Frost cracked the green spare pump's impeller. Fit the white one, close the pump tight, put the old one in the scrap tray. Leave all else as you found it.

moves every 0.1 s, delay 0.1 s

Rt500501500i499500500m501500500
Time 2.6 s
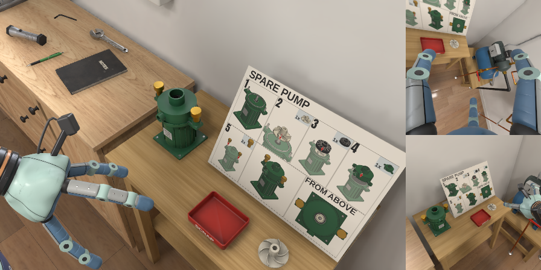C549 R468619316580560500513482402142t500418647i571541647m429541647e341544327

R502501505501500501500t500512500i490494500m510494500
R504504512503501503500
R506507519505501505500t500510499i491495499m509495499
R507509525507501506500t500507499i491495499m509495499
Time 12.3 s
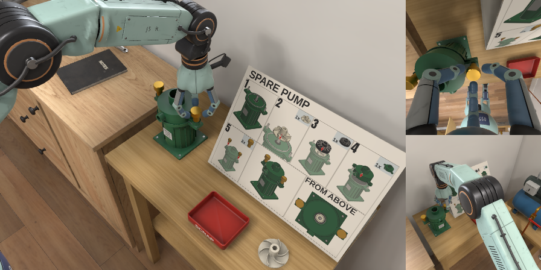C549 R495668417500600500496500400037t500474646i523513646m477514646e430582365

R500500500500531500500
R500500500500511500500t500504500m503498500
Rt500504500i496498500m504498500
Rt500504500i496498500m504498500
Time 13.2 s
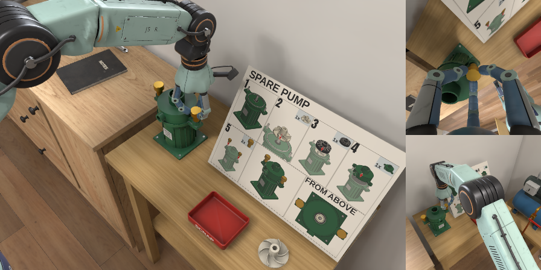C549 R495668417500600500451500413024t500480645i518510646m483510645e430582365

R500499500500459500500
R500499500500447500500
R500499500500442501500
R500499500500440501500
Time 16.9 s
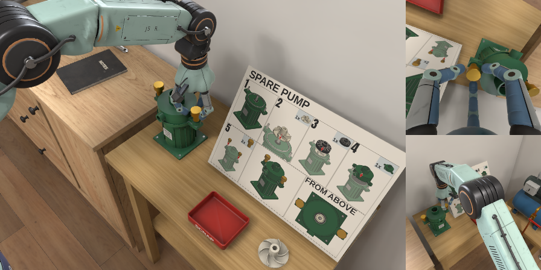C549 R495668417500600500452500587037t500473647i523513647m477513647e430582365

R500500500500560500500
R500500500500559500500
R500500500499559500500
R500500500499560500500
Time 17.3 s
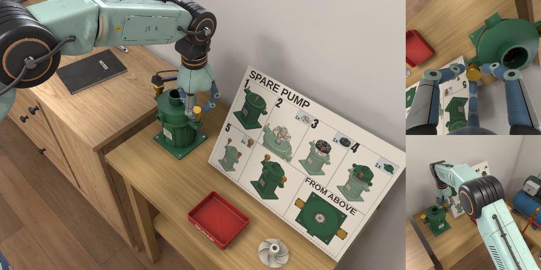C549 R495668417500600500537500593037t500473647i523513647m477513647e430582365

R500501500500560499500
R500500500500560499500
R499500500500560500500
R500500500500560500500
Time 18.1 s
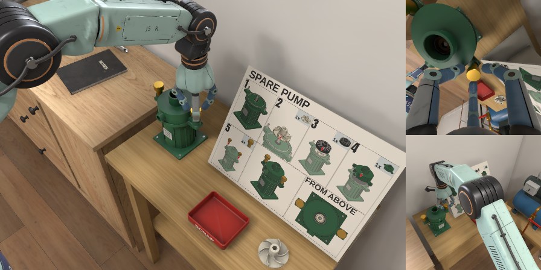C549 R495668417500600500582500443037t500473647i523513647m477513647e430582365

R500500500500559500500
R500500500500559500500
R500500500499559500500
R500500500499556500500
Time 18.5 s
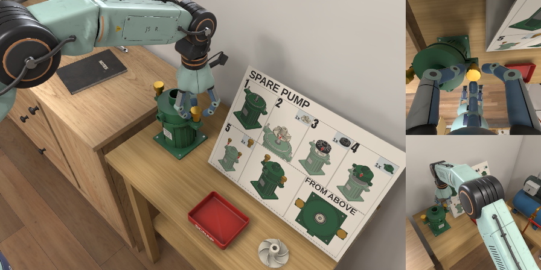C549 R495668417500600500508500400037t500473647i523513647m477513647e430582365

R500501500499550499500t500505500i495497500m505498500
R500501500500531499500
Rt500505500i495497500m505497500
R500500500500502500500t500502499i496498499m503498499
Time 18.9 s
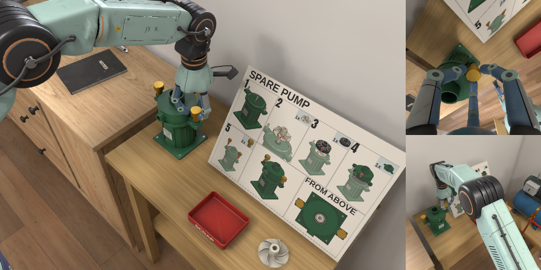C549 R495668417500600500451500413028t500478647i520511647m481511647e430582365

Rt500510496i487493494m512493494
Rt500518491i478488486m521488487
R500500500500496500500t500521489i474485482m525485483
R500499500500478500500i475485484
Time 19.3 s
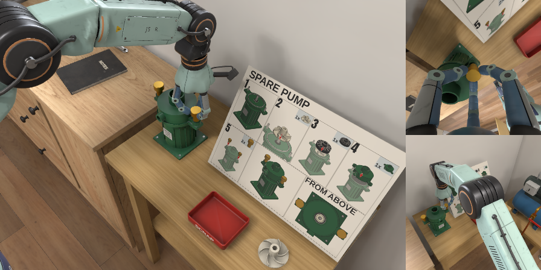C549 R495668417500600500451500413023t500480646i517510646m483510646e430582365

R500499500500458500500
R500499500500446500500
R500499500501442501500t500519490m525487484
R500499500501441501500
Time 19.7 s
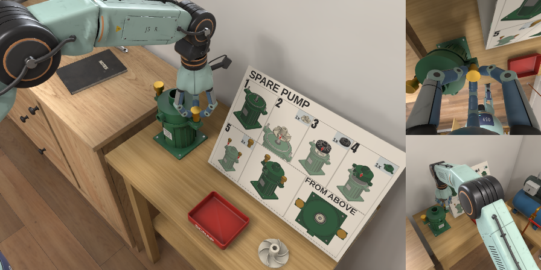C549 R495668417500600500512500401023t500480646i517510646m483509646e430582365

R500499500500440500500
R500499500500440500500
R500499500500440501500
R500499500501440501500
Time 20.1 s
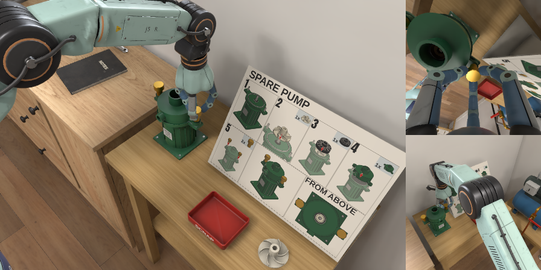C549 R495668417500600500585500447023t500480646i517510646m483510646e430582365

R500499500501441500500
R500499500500440500500
R500499500500440500500
R500499500500441501500i477484484
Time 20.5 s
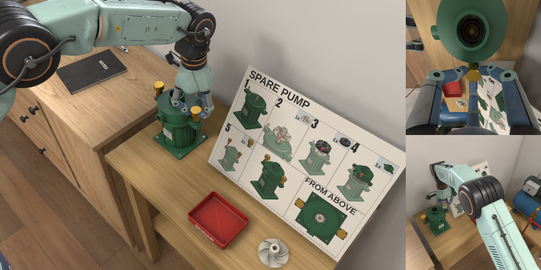C549 R495668417500600500594500534023t500480646i517510646m483510646e430582365

R500499500500441501500
R500499500500440501500
R500499500501440500500
R500499500501440500500
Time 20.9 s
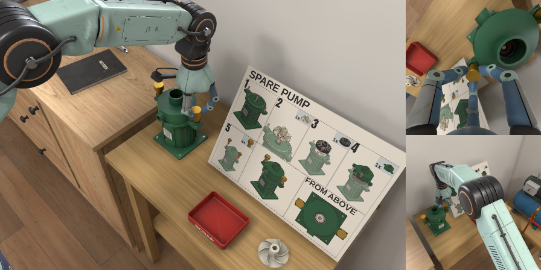C549 R495668417500600500534500594023t500480646i517510646m483510645e430582365

R500499500500440500500
R500499500500441500500
R500499500500441501500
R500499500500440501500
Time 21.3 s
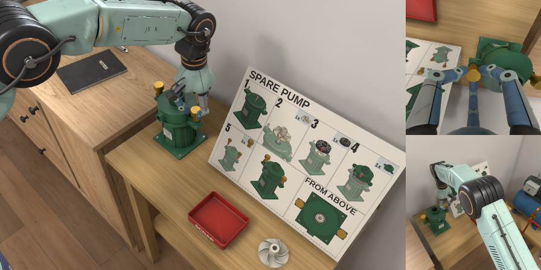C549 R495668417500600500448500585023t500480646i517510646m483510645e430582365

R500499500500441500500
R500499500501443500500
R500499500501450500500t500515493i482487489m519490490
R500499500500469500500t500505498i493495497m507497497
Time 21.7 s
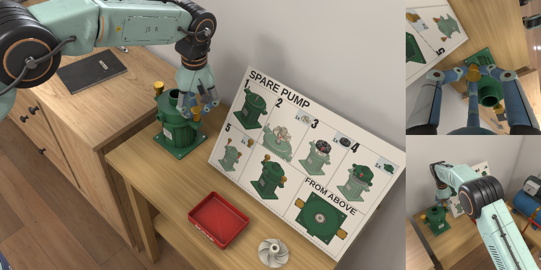C549 R495668417500600500401500516023t500480646i517510646m483510645e430582365

Rt500499500i501500500m499500500
R500499500500498500500t500497500i502501500m497501500
Rt500496500i503502500m497502500
hold
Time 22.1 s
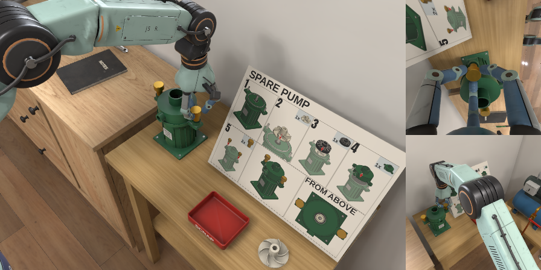C549 R495668417500600500400500498029t500477646i520511647m481511646e430582365

Rt500499500
R500500500500504500500t500499500i502501500m498501500
R500500500500522500500t500499500
R500500500500542500500t500498501
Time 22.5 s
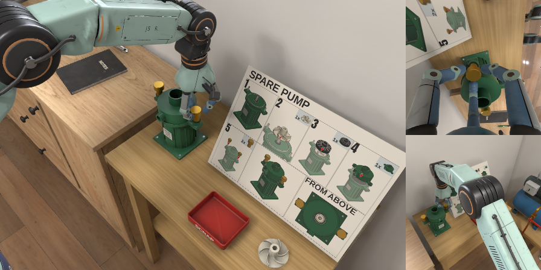C549 R495668417500600500400500504034t500475646i522513647m479513646e430582365

R500500500499553500500m499501501
R500500500499558500500
R500500500500560500500
R500500500500560500500
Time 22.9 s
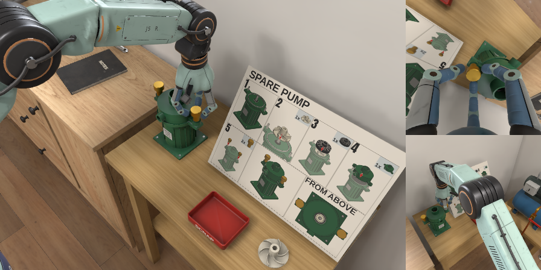C549 R495668417500600500434500575036t500473647i523513647m477514647e430582365

R500500500499559500500
R500500500499559500500
R500500500500560499500
R500500500500559499500
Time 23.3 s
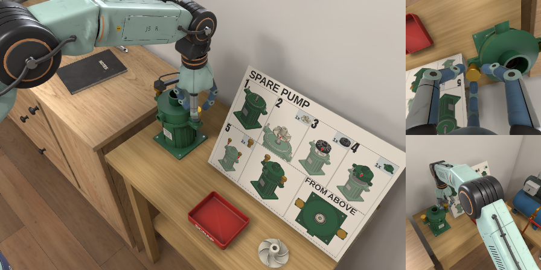C549 R495668417500600500517500599037t500473647i523513647m477514647e430582365

R499500500500559500500
R500500500500559500500
R500500500499559500500
R500500500499560500500
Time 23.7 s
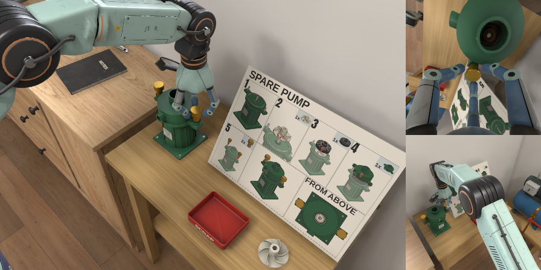C549 R495668417500600500587500549037t500473647i523513647m477514647e430582365

R500500500500560500500
R500500500500560499500
R500500499500559499500
R500500500500559500500
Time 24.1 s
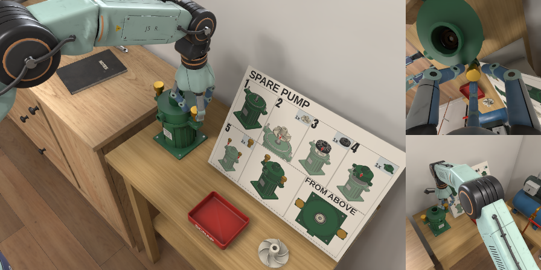C549 R495668417500600500593500463037t500473647i523513647m477514647e430582365

R500500500500559500500
R500500500499559500500
R500500500499559500500
R500500500500559499500
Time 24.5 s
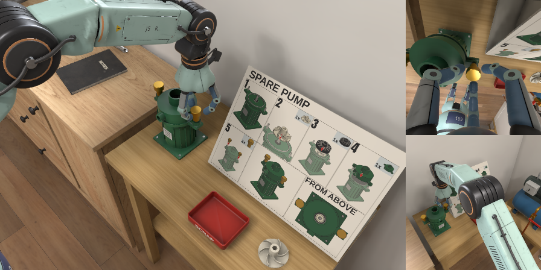C549 R495668417500600500529500404037t500473647i523513647m477514647e430582365

R500500500500557499500
R500501500499550500500t500506500i496498500m505497500
R500501500499530500500
R500500500500511500500t500506500i496497500m505497500
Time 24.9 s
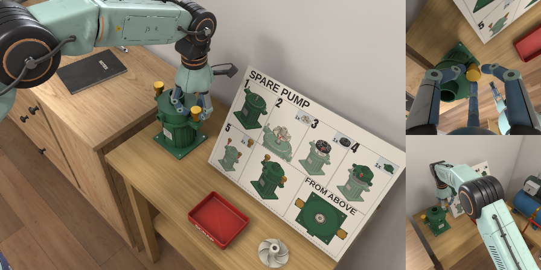C549 R495668417500600500454500411032t500476647i521512647m479512647e430582365

Rt500502500i498499500m501499500
R500500500t500509496i490494495m510493494
Rt500516492i481489489m520488488
R500500500500496500500t500520489i477487485m524485484
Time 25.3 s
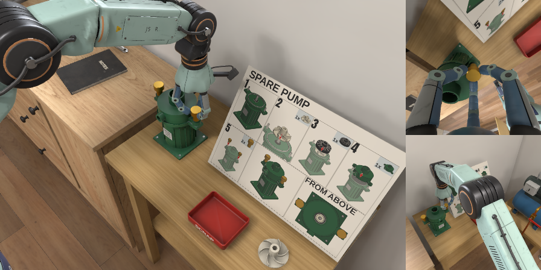C549 R495668417500600500450500413025t500480647i518510646m482511646e430582365

R500499500500478500500t500520489i476487485m524485484
R500499500500458500500i477486485m525485484
R500499500500446500500
R500499500501442500500
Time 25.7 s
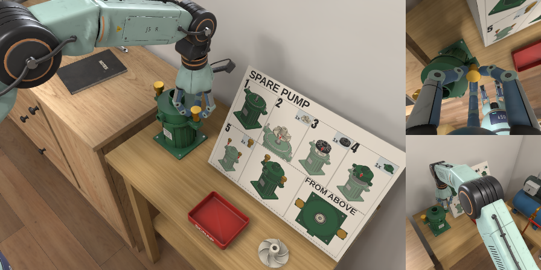C549 R495668417500600500491500400023t500481646i517510645m483511646e430582365

R500499500501441501500
R500499499500440500500
R500499500500441500500
R500499500501441501500
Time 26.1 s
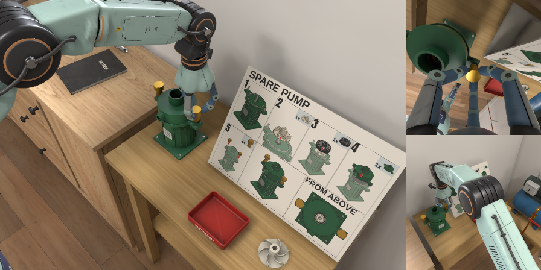C549 R495668417500600500571499430023t500480646i517510645m483510646e430582365

R500499500501440501500
R500499500501440500500
R500499500500440500500
R500499500500440500500
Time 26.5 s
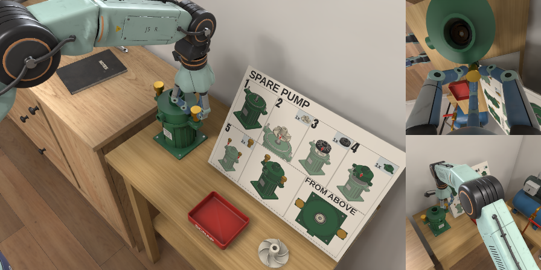C549 R495668417500600500599500511023t500480646i517510645m483510646e430582365

R500499500500440501500
R500499500500441501500
R500499500501440501500
R500499500501440501500
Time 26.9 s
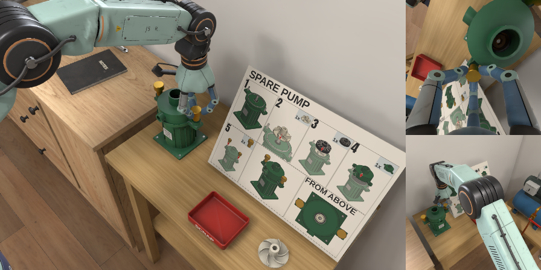C549 R495668417500600500554500584023t500480646i517510645m483510646e430582365

R500499500500441500500
R500500500500440500500
R500500500500440500500
R500499500500441501500
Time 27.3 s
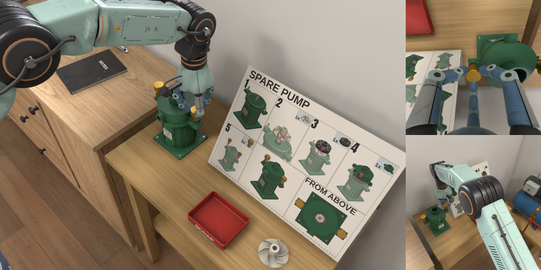C549 R495668417500600500468500595023t500480646i517510645m483510646e430582365

R500500500500440501500
R500500500501441500500
R500500500501443500500
R500500500500449500500t500515493i482489490m519488489
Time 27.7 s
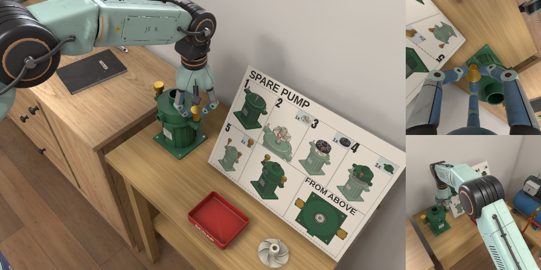C549 R495668417500600501407500536023t500480646i517510645m483510646e430582365

R500499500500469500500t500505498i494496497m507496497
R500499500500489500500t500499500i501500500m499500500
R500499500t500497500i503502500m498502500
Rt500496500i503502500m497502500
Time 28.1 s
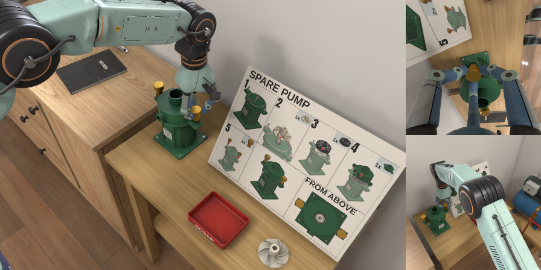C549 R495668417500600500400500498027t500479646i518511646m481511646e430582365

hold
Rm498501500
R500500500500504500500t500499500i502501500m498501500
R500500500499522500500t500498500
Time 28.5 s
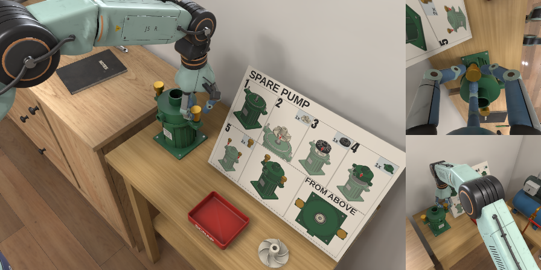C549 R495668417500600500400500499033t500475646i521512646m479513646e430582365

R500500500499542500500i502501501m498500500
R500500500500553500500
R500500500500558500500
R500500500500560500500
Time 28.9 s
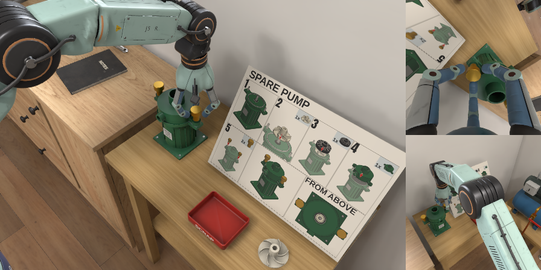C549 R495667417500600500419500558037t500473646i523514647m477513646e430582365

R500500500499559500500
R500500500499559500500
R500500500500559499500
R500500500500559499500
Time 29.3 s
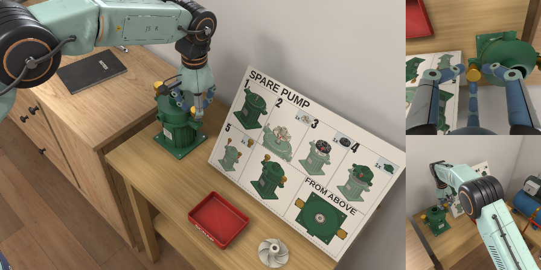C549 R495668417500600500494500600037t500473646i523514647m477513646e430582365

R500500500500560500500
R500500500500559500500
R500500500499559500500
R500500500499559500500
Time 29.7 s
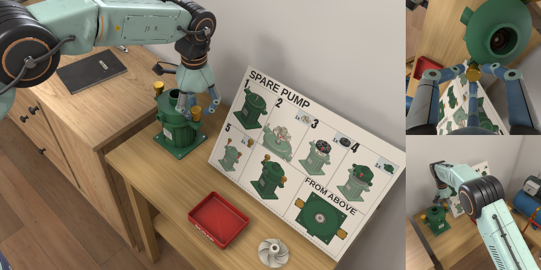C549 R495667417500600500574500567037t500473646i523514647m477513646e430582365

R500500500500560500500
R500500500500559499500
R500499500500560499500
R500500500500560500500
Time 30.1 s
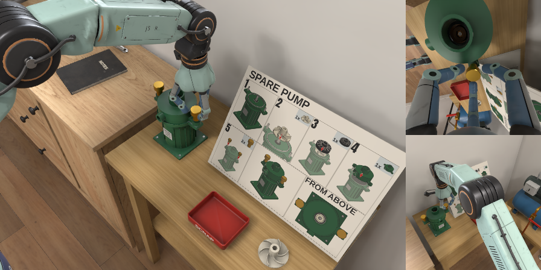C549 R495667417500600500599500485037t500473646i523514647m477513646e430582365

R500500500500560500500
R500500500499559500500
R500500500499559500500
R500500500500560499500
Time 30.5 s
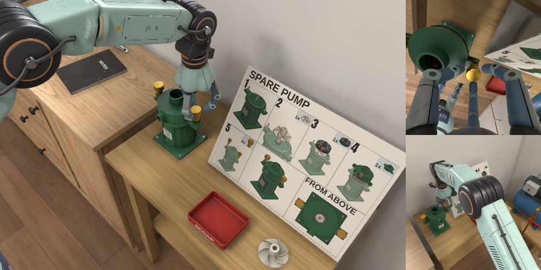C549 R495667417499600500550500413037t500473646i523514647m477513646e430582365

R500500500500559499500
R499500500500556500500
R500501500499550500500t500504500i496497500m504498500
R500501500499531500500
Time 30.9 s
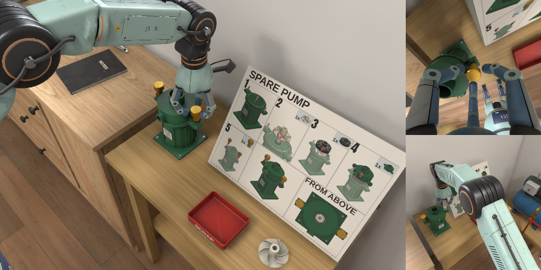C549 R495667417500600500467500406037t500473646i523514647m477513646e430582365

R500500500500511500500t500504500i495497500
Rt500504500i495498500m504498500
Rt500502500i498499499m502499500
Rt500505498i493496496m507496497
Rt500510495i486492492m513492493
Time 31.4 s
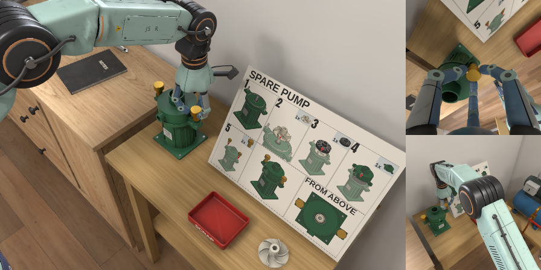C549 R495667417500600500450500413027t500478647i519511647m481511647e430582365

Rt500514493i481489489m518490490
R500500500500496500500i482490490
R500500500500478500500
R500499500500458500500
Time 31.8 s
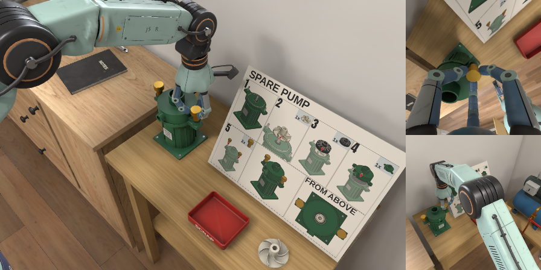C549 R495668417500600500456500410024t500480645i517510646m482510646e430582365

R500499500500447500500
R500499500501443500500t500514494i480488489m520490489
R500499500501440500500t500516492i478487487m522489487
R500499500500440500500t500518491i476485485m525487485
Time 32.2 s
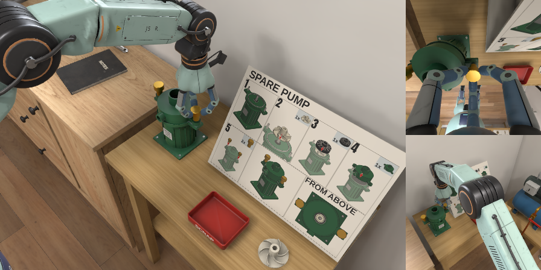C549 R495668417500600500534500406023t500480645i517510646m482509646e430582365

R500499500500441500500
R500499500501440501500m525488485
R500499500501440501500
R500499500500441500500
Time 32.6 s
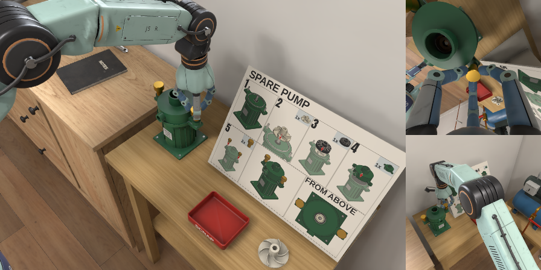C549 R495668417500600500595500468023t500480646i517509646m482509645e430582365

R500499500500441500500
R500499500500441501500
R500499500500440501500
R500499500501440500500
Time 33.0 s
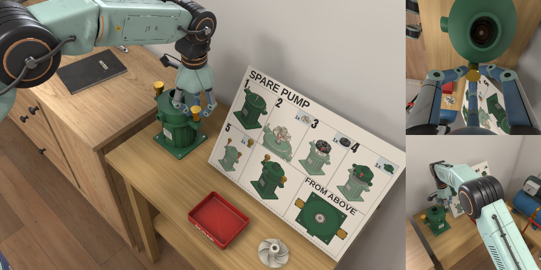C549 R495668417500600500585500553023t500480646i517509646m482509645e430582365

R500499500501440500500
R500499500500441500500
R500499500500441500500
R500499500500440501500
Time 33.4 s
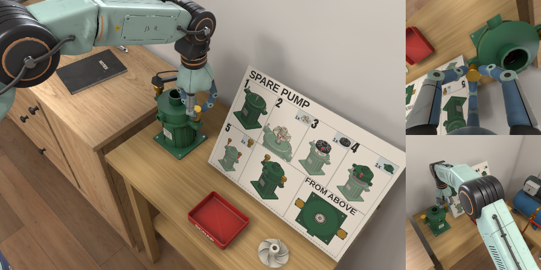C549 R495668417500600500512500599023t500480646i517509646m483509645e430582365

R500499500500440501500
R500499500500440500500
R500499500501441500500
R500499500500441500500
